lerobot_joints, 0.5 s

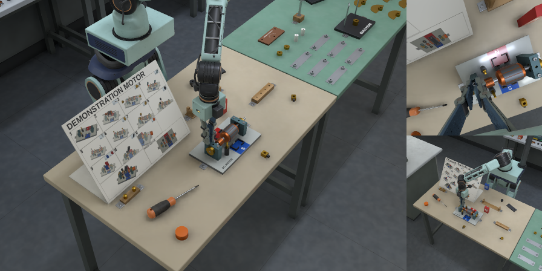R joints -20 60 -55 99 59 56 129, 517 -156 88, 0 0 -100, 14 99 0, 8. Torso joints 413. Base. Camera 1245 -1118 1301, -44 56 -71, 79 62 0
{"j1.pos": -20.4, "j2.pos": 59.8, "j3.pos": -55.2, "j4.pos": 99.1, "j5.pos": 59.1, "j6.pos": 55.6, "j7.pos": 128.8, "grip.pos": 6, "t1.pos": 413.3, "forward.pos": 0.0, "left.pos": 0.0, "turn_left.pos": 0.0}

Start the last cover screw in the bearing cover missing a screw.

{"j1.pos": -17.3, "j2.pos": 56.1, "j3.pos": -49.7, "j4.pos": 99.1, "j5.pos": 53.7, "j6.pos": 52.0, "j7.pos": 101.2, "grip.pos": 16, "t1.pos": 413.4, "forward.pos": 0.0, "left.pos": -0.1, "turn_left.pos": 0.0}
